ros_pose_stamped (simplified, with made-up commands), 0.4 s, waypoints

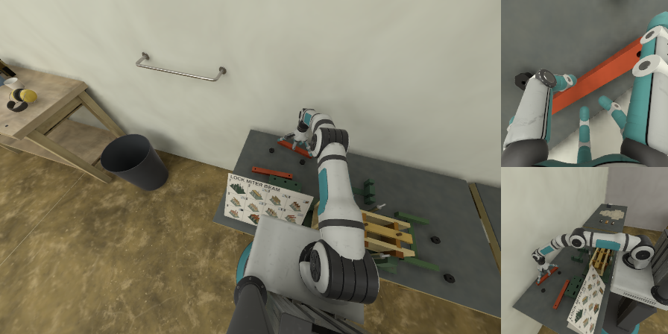R 759 115 53, -1 0 -100, 96 -27 -1, 51, tips 0 -34 147, 112 -36 130, 20 27 146, -20 27 147, -113 -37 129. Base. Camera 9 207 949, 48 14 -86, 29 -96 0
pose: {position: {x: 0.7586, y: 0.1154, z: 0.0526}, orientation: {x: -0.795, y: -0.606, z: 0.004, w: 0.001}}
gripper: {position: 0.0513}
thumb: {thumb_x: 0.0000, thumb_y: -0.0340, thumb_z: 0.1468}
index: {index_x: 0.1120, index_y: -0.0362, index_z: 0.1300}
middle: {middle_x: 0.0196, middle_y: 0.0268, middle_z: 0.1463}
ring: {ring_x: -0.0198, ring_y: 0.0274, ring_z: 0.1468}
little: {little_x: -0.1128, little_y: -0.0368, little_z: 0.1287}
base: {forward: 0.0000, left: 0.0000, turn_left: 0.000}

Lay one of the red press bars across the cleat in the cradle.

pose: {position: {x: 0.7584, y: 0.1150, z: 0.0209}, orientation: {x: -0.795, y: -0.606, z: 0.001, w: 0.001}}
gripper: {position: 0.0520}
thumb: {thumb_x: 0.0000, thumb_y: -0.0330, thumb_z: 0.1468}
index: {index_x: 0.1140, index_y: -0.0367, index_z: 0.1281}
middle: {middle_x: 0.0192, middle_y: 0.0264, middle_z: 0.1464}
ring: {ring_x: -0.0195, ring_y: 0.0265, ring_z: 0.1469}
little: {little_x: -0.1126, little_y: -0.0372, little_z: 0.1288}
base: {forward: -0.0001, left: -0.0001, turn_left: 0.000}
